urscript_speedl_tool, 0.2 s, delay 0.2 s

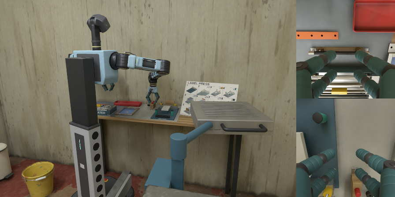R 31 465 1727, -4 100 1, -96 -4 28, 31, tips 19 -24 131, 19 24 131, -19 24 131, -19 -24 131. L -386 396 1950, 0 100 0, 96 0 -28, 29, tips 19 22 131, 19 -23 131, -19 -23 131, -19 22 131. Base. Camera 1426, 0 25 97, 100 2 0

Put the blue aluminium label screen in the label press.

speedl(in_tool([0.029, 0.228, 0.018, 0.06, 0.03, -0.02]), a=5) # right
rq_move(183) # right
set_thumb([0.000, 0.000, 0.000]) # right
set_index([0.000, 0.000, 0.000]) # right
set_middle([0.000, 0.000, 0.000]) # right
set_ring([0.000, 0.000, 0.000]) # right
speedl(in_tool([0.000, 0.000, 0.000, 0.00, 0.00, 0.00]), a=5) # left
rq_move(188) # left
set_thumb([0.000, 0.000, 0.000]) # left
set_index([0.000, 0.000, 0.000]) # left
set_middle([0.000, 0.000, 0.000]) # left
set_ring([0.000, 0.000, 0.000]) # left
set_base([0.000, 0.000, 0.00])
